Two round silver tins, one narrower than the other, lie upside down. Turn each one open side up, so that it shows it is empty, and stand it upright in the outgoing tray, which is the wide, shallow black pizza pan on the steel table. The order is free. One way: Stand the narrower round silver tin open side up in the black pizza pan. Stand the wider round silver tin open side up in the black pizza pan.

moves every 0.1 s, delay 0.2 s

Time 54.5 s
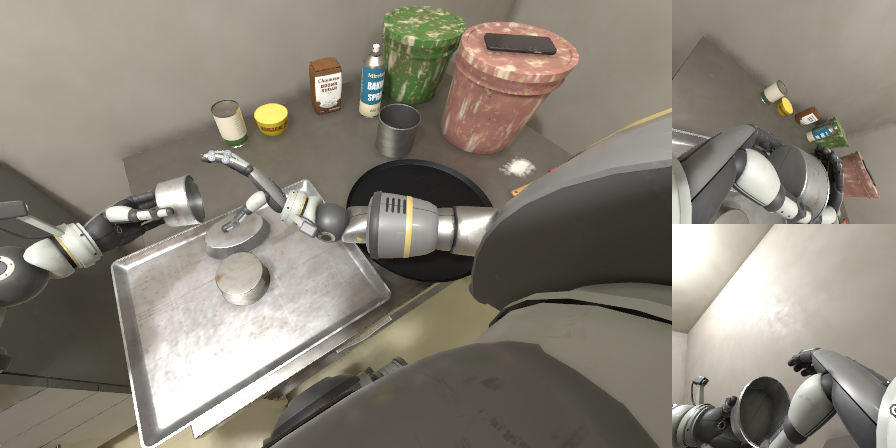C557 R450591323405500470477436573081t513481599i518598599m503598601r489598597l476596580e570593303 L435591319595500530527454415069t512501605i517421606m503419606r490423603l477422591e390578207

R483500494i500492504m500494503r500495503l500495504
R485500495t500504502i500493503m500493501r500495503l500495503
R487499496t500506502m500494500r500495502l501494504
R493500498t500506502i500496501m500495500r500495501
Ri500498501m500494500r500495500l500498501
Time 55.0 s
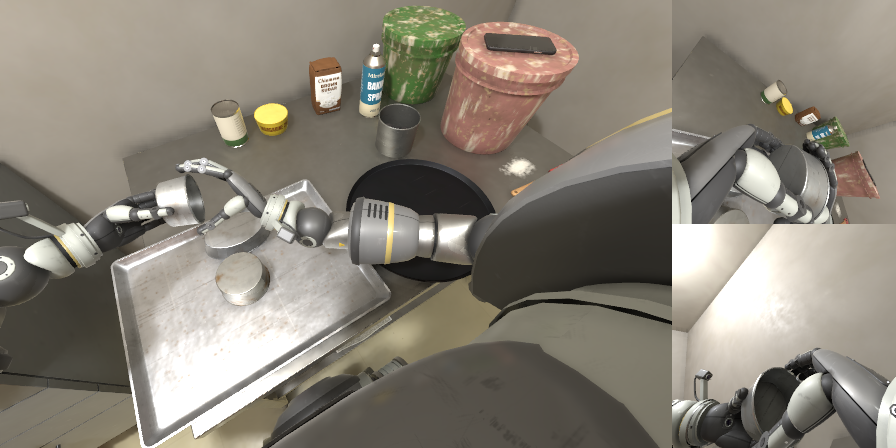C557 R442591320405500470477436573081t513488603i517589604m503587605r490590602l476588586e563597302 L435591319595500530527454415069t513502606i517420606m503419606r489423603l477422591e390578207

Rt500498499i500498501m500494500r500495500l500498501 L500500500
Ri500495501m500495500r500495500l500497502
Ri500498500m500499500r500495500l500496502
Rt500509502i500495501m500498500r500495500
Rt500519504i500492502m500495500
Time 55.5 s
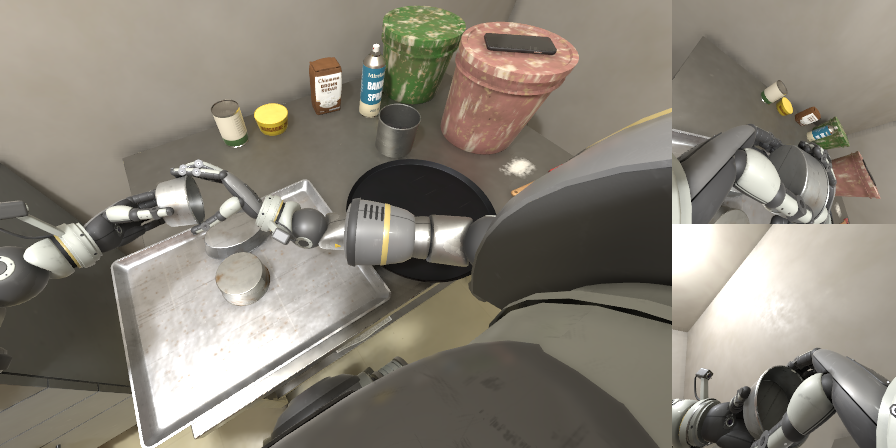C557 R441591320405500470477436573081t513489603i517584605m503581605r490582602l477582589e563597302 L435591319595500530527454415069t513502606i517420606m503419606r489423603l477422591e390578207

Rt500525504i500488503m500493501
Rt500522503i500488502m500492500
Rt500525503i499482501m500487500r500497500l500497501
Rr500495500l500496502
Rt500526503i499485500r500495500
Ri499489500m501489499r500497500 Lt500490501i499507501m500504500
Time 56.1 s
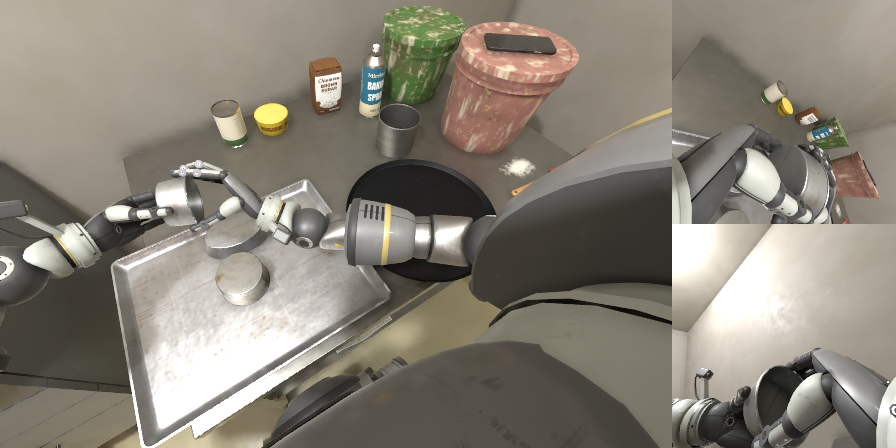C557 R441591320405500470477436573075t513493604i518580606m503581605r490578602l477578591e563597302 L435591319595500530527455415069t513501606i517420606m503419606r489423603l477422591e390578207

R499499500 Lt500497500i500502500m500501500r500501500
L501498500t500501500i500499500m500499500r500499500
R500498500 Ll500499500
R501498500t499525503 L499498499t500501500m500499500r500499500l500499499
R509500503500501498500 L491500497501502504500i500500501m500499500r500498500l500498499
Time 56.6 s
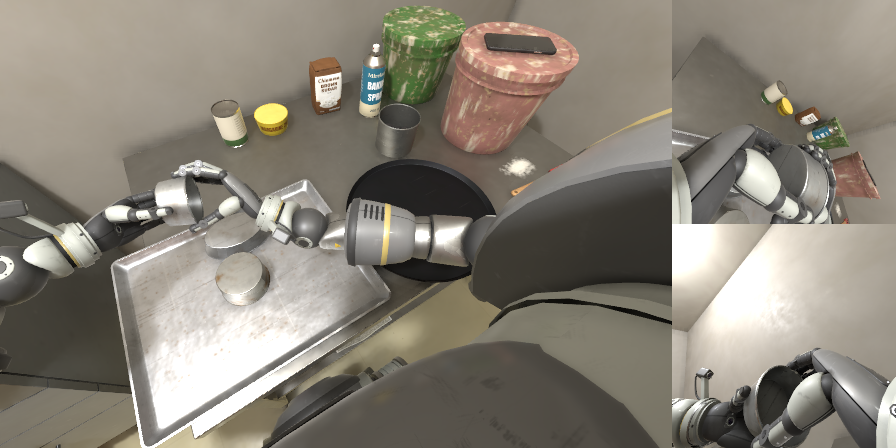C557 R441591320405500470477436573075t513493604i518580605m503581605r489578602l477574592e563597302 L435591319595500531527455415072t513503605i517418606m503418606r489422602l477422591e390577207

R518501506499502495500 L484502495502503509500t500502499i500498500m500497500r500496500l500496498
R528502508499503491500 L484502494502505513500t500507497i500492498m500491499r500491500l500494497
R535502510499504489500 L489502494502506515500t499513495i500489496m500489497r500486497l499489494e492487500
R539504511499505488500 L496504495503507517500t499515493i500485493m500488495r500486495l499485491
R540506511499505487500 L503505496503507517500t501515492i501486492m500488493r500486493l499483489
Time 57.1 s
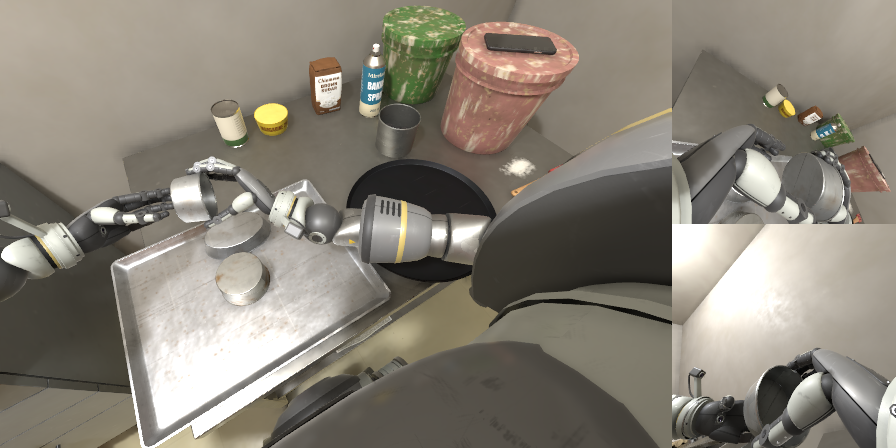C557 R450591323404509473473439575075t513493604i517580605m503581605r489578602l477574592e575594299 L429591317596513525528461413080t513507604i517414605m503412605r489415603l478420590e388574206

R541506512499505486500 L508506497502507517500t500512493i500490493m500489493r500487492l498484488
R541506512499505486500 L509506498502507517500t499507495i500491493
R540507511499505486500 L509506497503508518500t499503498i500494494
R540508511499505486500t498524502 L509506497503507518500
R540508511499506486500 L510506497503507517500
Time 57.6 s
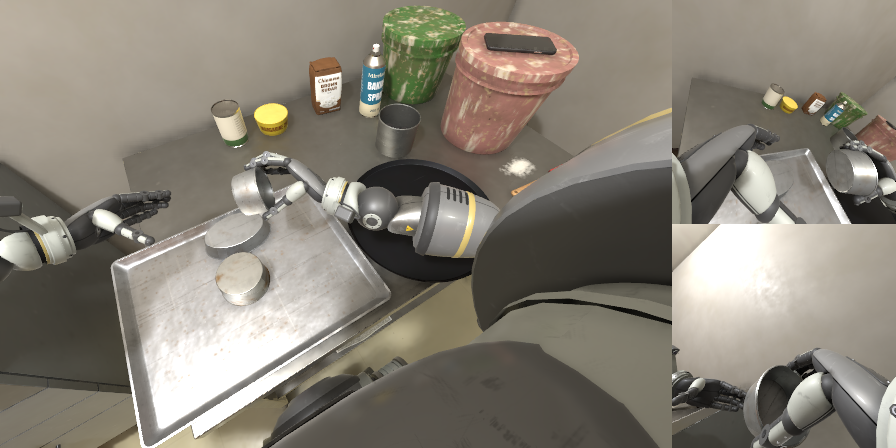C557 R472595329407533482466449579075t513493604i517580605m503581605r489578602l477574592e595586291 L431595315590542514527474407080t512526594i517399598m503396596r489395593l476401576e385569209

R540508511499506486500 L510506497503507517500
R539508512499505486500 L510506497503507517500
R539507512499505486500 L510506497503507517500
R540507512499506486500 L511507497502507517500
R540507511499506486500 L511506497502507517500
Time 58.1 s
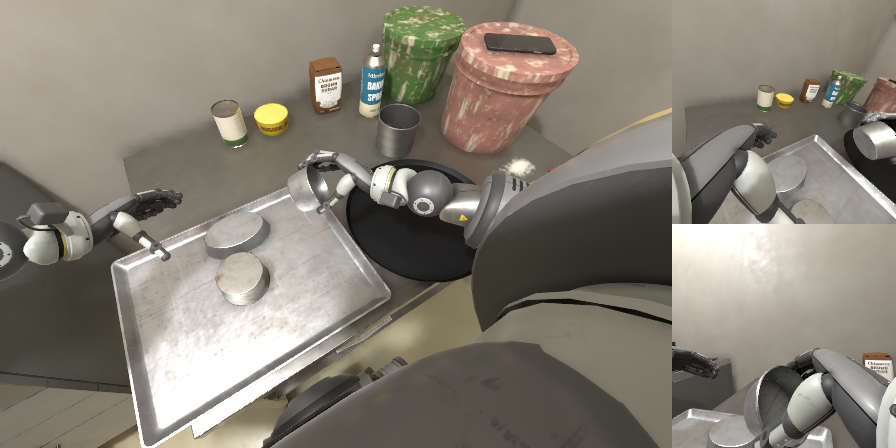C557 R494600336418556489462460583074t512494604i517580605m503581605r489578602l477574592e608576282 L436600313573568507520488403080t512526594i517396594m503395596r489394592l476400576e385567212

R539508512499505486500 L511506497503507517500
R539508512499505486500 L511507497503507517500
R539508512499505486500t500522503m500488499r501496500 L510507496503508518500
R539508511499505486500 L511507496503508518500
R539508512499506486500 L511507497502507517500
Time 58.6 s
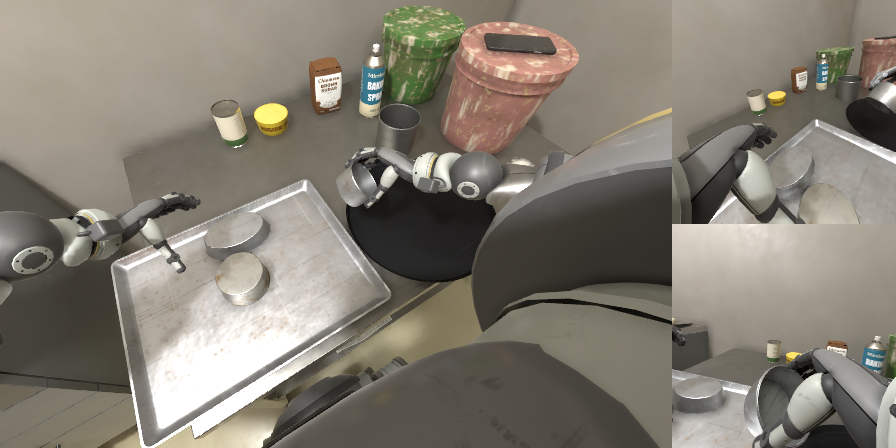C557 R516605342434575496462472588074t512494604i517580605m503581605r489578602l477574592e617563277 L441604311548588503509498400080t512526594i517396594m503395596r489394592l476400576e385567216

R539509512499506485500 L511507497502507517500
R539509512499505485500 L511507496503507517500e503501512
R539508512499505486500 L511508496503507517500
R538509512499505486500 L511508496503507517500
R537511511499506486500 L511508496503507517500
